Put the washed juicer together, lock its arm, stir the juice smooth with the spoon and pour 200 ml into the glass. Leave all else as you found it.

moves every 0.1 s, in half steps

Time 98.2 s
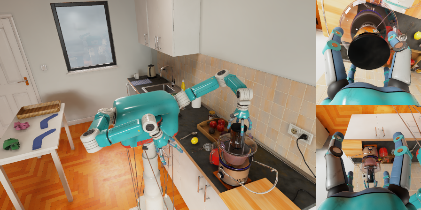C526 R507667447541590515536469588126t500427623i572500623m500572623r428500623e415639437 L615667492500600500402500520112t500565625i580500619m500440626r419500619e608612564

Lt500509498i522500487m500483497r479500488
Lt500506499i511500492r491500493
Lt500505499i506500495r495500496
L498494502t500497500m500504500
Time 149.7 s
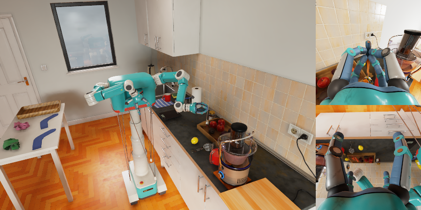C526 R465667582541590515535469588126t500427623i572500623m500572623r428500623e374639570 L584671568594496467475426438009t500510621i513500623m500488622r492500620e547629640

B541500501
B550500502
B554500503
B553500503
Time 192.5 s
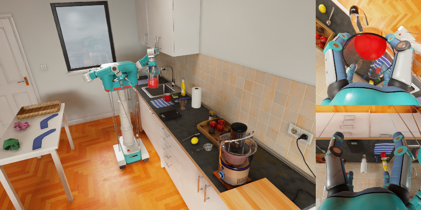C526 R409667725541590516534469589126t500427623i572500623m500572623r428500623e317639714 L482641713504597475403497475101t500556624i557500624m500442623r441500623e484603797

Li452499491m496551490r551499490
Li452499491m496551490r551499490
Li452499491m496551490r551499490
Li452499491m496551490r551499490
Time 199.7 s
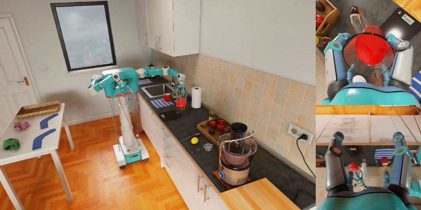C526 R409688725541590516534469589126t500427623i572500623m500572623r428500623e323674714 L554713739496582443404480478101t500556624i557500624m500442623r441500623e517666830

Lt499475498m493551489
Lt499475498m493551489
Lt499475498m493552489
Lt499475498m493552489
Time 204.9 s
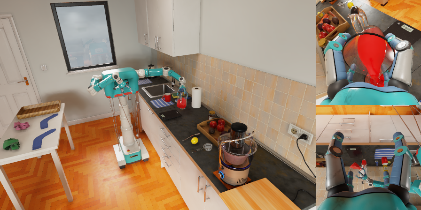C526 R409688725541590516534469589126t500427623i572500623m500572623r428500623e323674714 L557718748491560421407467486101t500556624i557500624m500442623r441500623e518673846

L491486485524500493500t499475498m491552489
L491474477524500495500t499475498m491552489
L488462469522500495500t499475498m491552489
L484456461522502495500t499475498m491552489
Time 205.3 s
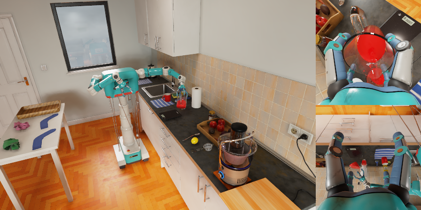C526 R409688725541590516534469589126t500427623i572500623m500572623r428500623e323674714 L556716743495576435405476480101t500556624i557500624m500442623r441500623e517668837

L486460467518502495500t499475498m491552489
Lt499475498m490552489
L498486502t499475498m490552489
Lm490552488
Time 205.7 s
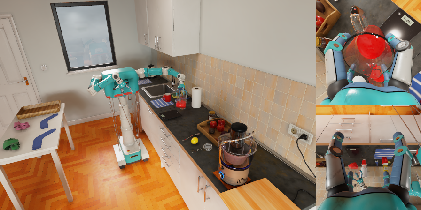C526 R409688725541590516534469589126t500427623i572500623m500572623r428500623e323674714 L554713738496582443404480478101t500556624i557500624m500442623r441500623e516666830

Lt499475498m490552489
Lt499475498m490552489
Lt499475498m490551489
L496490502t499475498m490552489
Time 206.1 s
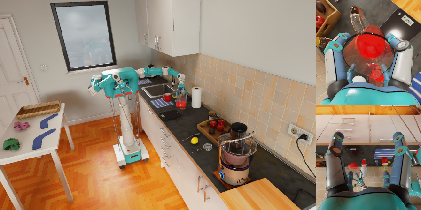C526 R409688725541590516534469589126t500427623i572500623m500572623r428500623e323674714 L554712738496582442404480478101t500556624i557500624m500442623r441500623e516666830

Lm490552488
L496488502498500500500t499475498m490552489
L498488502t499475498m490551489
Lt499475498m490552489
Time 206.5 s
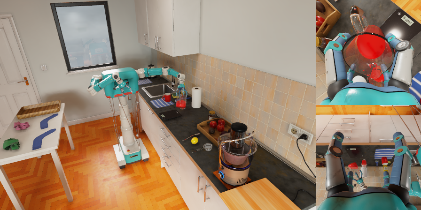C526 R409688725541590516534469589126t500427623i572500623m500572623r428500623e323674714 L554712738496582443404480478101t500556624i557500624m500442623r441500623e516666829

Li458500493m490552488
Lt499475498m490552489
Lt499475498m490552489
Lt499475498m490552489
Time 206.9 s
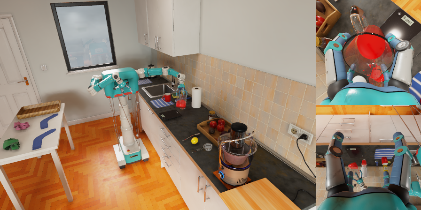C526 R409688725541590516534469589126t500427623i572500623m500572623r428500623e323674714 L554712738496582443404480478101t500556624i557500624m500442623r441500623e516666829

Lt499475498m490552489
Lt499475498m490552489
Lt499475498m490552489
Lt499475498m490552489
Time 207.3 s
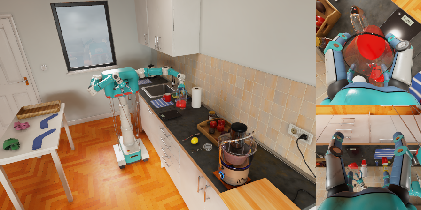C526 R409688725541590516534469589126t500427623i572500623m500572623r428500623e323674714 L554712738496582443404480478101t500556624i557500624m500442623r441500623e516666829

Lt499475498m490552489
Lt499475498m490552489
L503502520488500503500t499475498m490552489
L509522542474498506500t499475498m490552489
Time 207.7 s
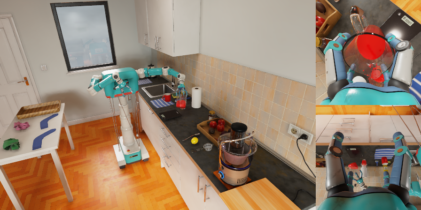C526 R409688725541590516534469589126t500427623i572500623m500572623r428500623e323674714 L554713739496580441405479479101t500556624i557500624m500442624r441500623e517667831

L513530553466498508500t499475498m490552489
L511518545462500508500t499475498m490552489
L506502532462500508500t499475498m489552489
L503492522464498508500t499475498m489552489
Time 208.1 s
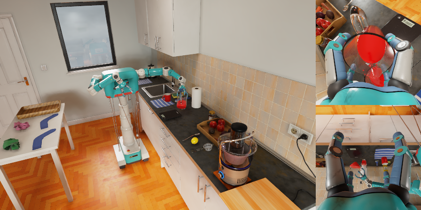C526 R409688725541590516534469589126t500427623i572500623m500572623r428500623e323674714 L557719747492564424406469485101t500556624i557500624m500442623r441500623e518672845

L503486514472498506500t499475498i458500494m489552489
Lt499475498m489552489
Lt499475498m489552489
Lt499475498m489552489
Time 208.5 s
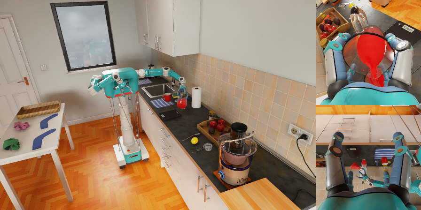C526 R409688725541590516534469589126t500427623i572500623m500572623r428500623e323674714 L557718749491556418407466487101t500556624i557500624m500442623r441500623e518674848

L496490502494500502500t499475498m489552489
Lt499475498m489552489
Lt499475498m489552489
Lt499475498m489552489
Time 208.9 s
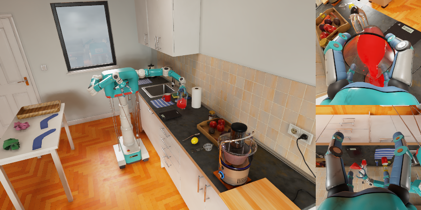C526 R409688725541590516534469589126t500427623i572500623m500572623r428500623e323674714 L557718749490555417407465487101t500556624i557500624m500442623r441500623e518674848

L496492498504502500500t499475498m489552489
L494494492516502495500t499475498m489552489
L491488485526500492500t499475498m489552489
L487480477528500494500t499475498m489552489
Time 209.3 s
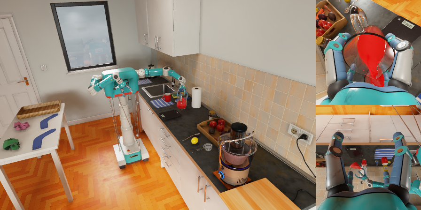C526 R409688725541590516534469589126t500427623i572500623m500572623r428500623e323674714 L556719747492566426406470484101t500556624i557500624m500442623r441500623e518671844

L486466467528500494500t499475498m489552489
L486454459528502492500t499475498m489552489
L488454467520500493500t499475498i459500494m489552489
L491472485t499475498m489552489
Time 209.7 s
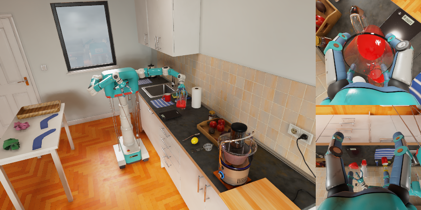C526 R409688725541590516534469589126t500427623i572500623m500572623r428500623e323674714 L555713739496581442405480478101t500556624i557500624m500442623r441500623e517666831

Lt499475498m489552488
Lt499475498m489552488
Lt499475498m489552489
Lt499475498m489552489
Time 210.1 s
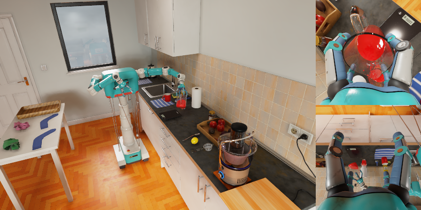C526 R409688725541590516534469589126t500427623i572500623m500572623r428500623e323674714 L555713739497582442405480477101t500556624i557500624m500442623r441500623e517666830

Lt499475498m489552489
Lt499475498m488552488r554500489
Lt499475498m488552488
L498488504498500500500t499475498m488552489
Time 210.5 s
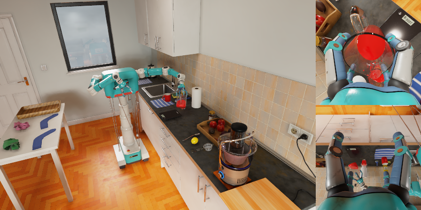C526 R409688725541590516534469589126t500427623i572500623m500572623r428500623e323674714 L554713739497582442405480477101t500556624i557500624m500442623r441500623e517666830

Lt499475498m488552489
Lt499475498m488552488
Lt499475498m488552488
L496488502502500500500t499475498m488552488
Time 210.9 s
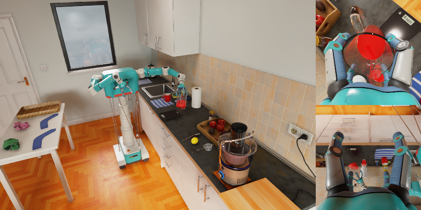C526 R409688725541590516534469589126t500427623i572500623m500572623r428500623e323674714 L555712739497582443405480477101t500556624i557500624m500442623r441500623e516666830

L496486498510502497500m488552488
L494482492520502495500m488552488
L491478490526502494500m488552488
L489476491530502492500m488552488
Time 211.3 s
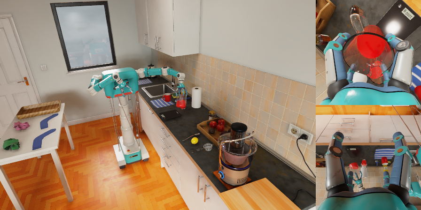C526 R409688725541590516534469589126t500427623i572500623m500572623r428500623e323674714 L554711737499590456404487476101t500556624i557500624m500442623r441500623e514664821

L488476493529504490500m488552488
L472474500525512490500m488552488
L456472509517522491500m488552488
L447472515512528493500m488552488
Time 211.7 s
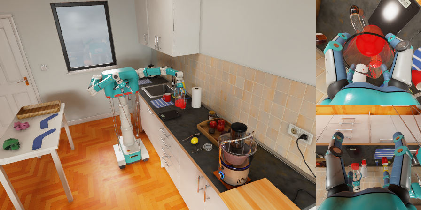C526 R409688725541590516534469589126t500427623i572500623m500572623r428500623e323674714 L549708737503597476401499483101t500556624i557500624m500442624r441500623e511660813

L443472519508532494500m488551488r554500489e505474524
Re498498500 L439474518508534494500m488552488e506474526
L437474518508534496500m488552488
L439472518506532496500m488552488
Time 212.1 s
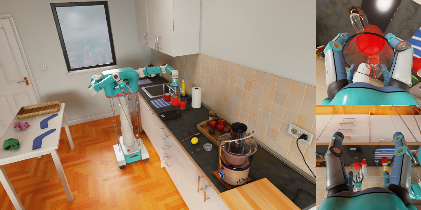C526 R409687725541590516534469589126t500427623i572500623m500572623r428500623e323674714 L536704740503598482400504508101t500556624i557500624m500442623r441500623e512655818

L439476520506532494500m488552488
L439472518506534494500m488552488
L439474516508532496500m488552488
L451478515506526498500m488552488
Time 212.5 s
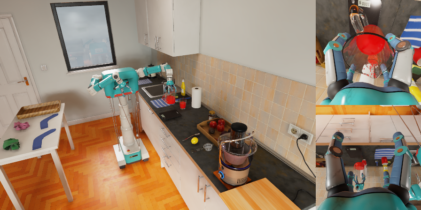C526 R409688725541590516534469589126t500427623i572500623m500572623r428500623e323674714 L523701744504599488406507533101t500556624i558500624m500442624r441500623e513652822

L467480512504518498500m488552488
L482484507502510498500m488552488
L492488504m488552488
Lm488552488
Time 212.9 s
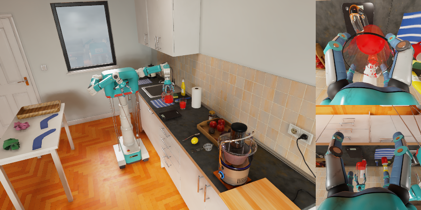C526 R409688725541590516534469589126t500427623i572500623m500572623r428500623e323674714 L519700745504599490409508541101t500556624i558500624m500442624r441500623e513652822

Lm488551488
L498490502500500500500m488552488
Lm488552488
Lm488552488 B501500500
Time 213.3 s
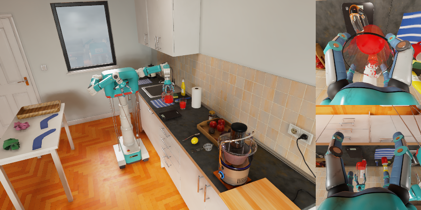C526 R409688725541590516534469589126t500427623i572500623m500572623r428500623e323674714 L519700745504599490409508541101t500556624i558500624m500442624r441500623e512652822

L498490504500500500500m488551488 B505500500
Lm488551488 B510500500
Lm488551488 B515500500
L498492498m488551488 B521500500
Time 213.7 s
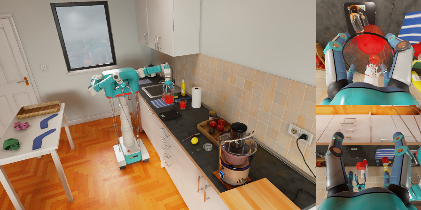C526 R411688722541590516534469589126t500427623i572500623m500572623r428500623e324674710 L520700741504599490409508542101t500556624i558500624m500442623r441500623e514652818

Lm488551488 B527500500
Lm488551488 B531500500
Lm488551488 B536500500
Lm488551488 B542500500
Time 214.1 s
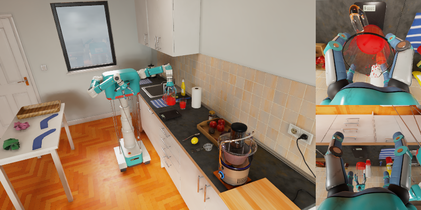C526 R415688709541590516534469589126t500427623i572500623m500572623r428500623e329674697 L525700728504599490409508541101t500556624i558500624m500442623r441500623e519652805

Lm488551488 B547500500
Lm487551488 B550500500
Lm487551488 B554500500
Lm487551488 B558500500
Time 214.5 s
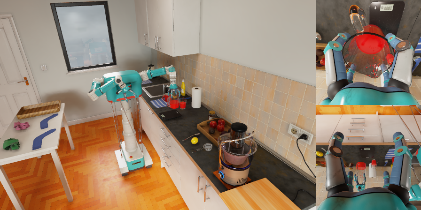C526 R423688688541590516534469589126t500427623i572500623m500572623r428500623e337674677 L533700708504599490409508541101t500556624i558500624m500442623r441500623e527652785

Lm487551488 B562500500
Lm487551488 B565500500
Li459500494m487551488 B567500500
Lm487551488 B569500500
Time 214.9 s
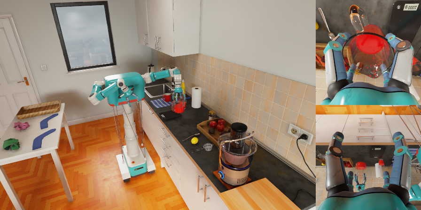C526 R434688662541590516534469589126t500427623i572500623m500572623r428500623e348674650 L544700681504599490409508542101t500556624i558500624m500442623r441500623e537652758

Lm487551488 B570500500
Lm487551489 B572500500
Lm487551489 B573500500
Lm487551488 B573500500
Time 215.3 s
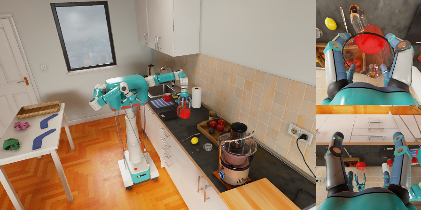C526 R445688632541590516534469589126t500427623i572500623m500572623r428500623e359674620 L555700652504599490409508541101t500556624i558500624m500442624r441500623e549652728

Lm487551488 B572500500
Lm487551488 B572500500
Lm487551488 B571500500
Lm487551489 B570500500
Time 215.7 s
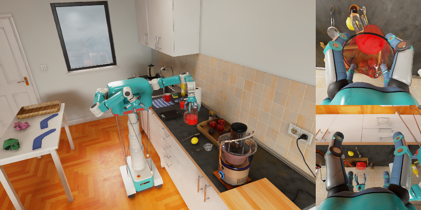C526 R457688602541590516534469589126t500427623i572500623m500572623r428500623e371674591 L567700622504599490409508541101t500556624i558500624m500442623r441500623e560652699

Lm487551489 B568500500
Lm487551488 B566500500
Lm487551488 B563500500
Lm487551488 B560500500
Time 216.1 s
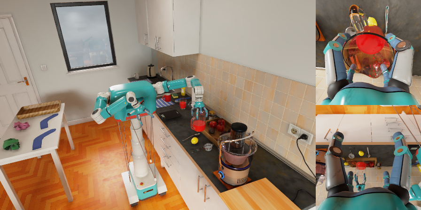C526 R468688575541590516534469589126t500427623i572500623m500572623r428500623e381674564 L577700595504599490409508541101t500556624i558500624m500442623r441500623e571652672

Lm487551488 B557500500
Lm487551489 B553500500
Lm487551489 B549500500
Lm487551488 B545500500
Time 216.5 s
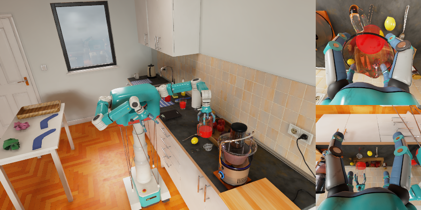C526 R476688553541590516534469589126t500427623i572500623m500572623r428500623e390674541 L586700572504599490409508542101t500556624i558500624m500442624r441500623e580652649

Lm487551488 B540500499
Lm487551488 B535500499
Lm487551488 B530500499
Lm487551488 B525500499
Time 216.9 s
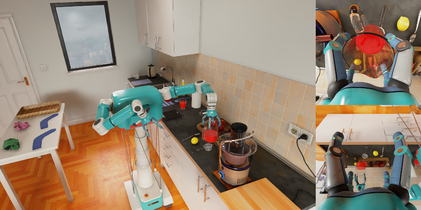C526 R482688538541590516534469589126t500427623i572500623m500572623r428500623e396674527 L592700558504599490409508541101t500556624i558500624m500442623r441500623e585652635

Lm487551489 B519500499
Lm487551489 B513500499
Lm487551488 B508500500
Lm487551488
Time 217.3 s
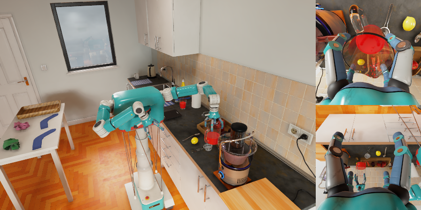C526 R484688532541590516534469589126t500427623i572500623m500572623r428500623e398674521 L594700552504599490409508542101t500556624i558500624m500442623r441500623e588652629

Lm487551488
Lm487551488
Lm487551489
Lm487551489
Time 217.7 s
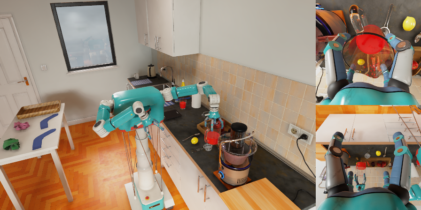C526 R484688532541590516534469589126t500427623i572500623m500572623r428500623e398674521 L594700552504599490409508542101t500556624i558500624m500442624r441500623e588652629

Lm487551488
Lm487551488
Lm487551488
Lm487551489
